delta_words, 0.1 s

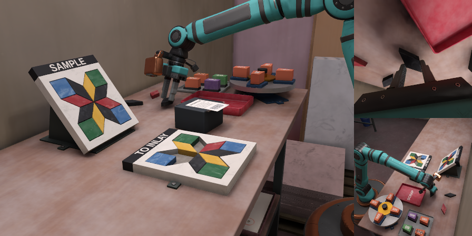R -45 325 1164, -27 94 -21, 62 0 -79, 37. Camera 367, -1 34 94, 100 3 0

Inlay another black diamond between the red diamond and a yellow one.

R left 23 up 17 near 54 ccw 3 close 9
